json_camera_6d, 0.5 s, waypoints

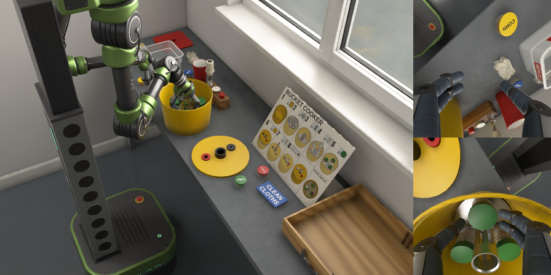R -95 -121 1944, 0 74 68, -100 -4 5, 59, tips 0 -39 146, 12 37 147, -12 37 147. L -259 -297 2139, 27 54 80, 22 -84 49, 65, tips 0 41 145, 12 -40 147, -12 -40 147. Base. Camera 2152, -1 -73 -68
{"right": {"position": [-0.095, -0.121, 1.944], "rotation": [-0.069, 0.674, -0.735, -0.998, -0.045, 0.052], "gripper": 0.059, "thumb": [0.000, -0.039, 0.146], "index": [0.012, 0.037, 0.147], "middle": [-0.012, 0.037, 0.147]}, "left": {"position": [-0.259, -0.297, 2.139], "rotation": [-0.936, -0.042, 0.349, 0.221, -0.844, 0.489], "gripper": 0.065, "thumb": [0.000, 0.041, 0.145], "index": [0.012, -0.040, 0.147], "middle": [-0.012, -0.040, 0.147]}, "base": [0.000, 0.000, 0.000]}

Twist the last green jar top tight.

{"right": {"position": [-0.095, -0.114, 1.951], "rotation": [0.118, 0.669, -0.733, -0.993, 0.082, -0.085], "gripper": 0.061, "thumb": [0.000, -0.039, 0.146], "index": [0.012, 0.038, 0.146], "middle": [-0.012, 0.039, 0.147]}, "left": {"position": [-0.259, -0.297, 2.139], "rotation": [-0.936, -0.044, 0.349, 0.221, -0.844, 0.488], "gripper": 0.065, "thumb": [0.000, 0.041, 0.145], "index": [0.012, -0.040, 0.147], "middle": [-0.012, -0.040, 0.147]}, "base": [0.000, 0.000, 0.000]}
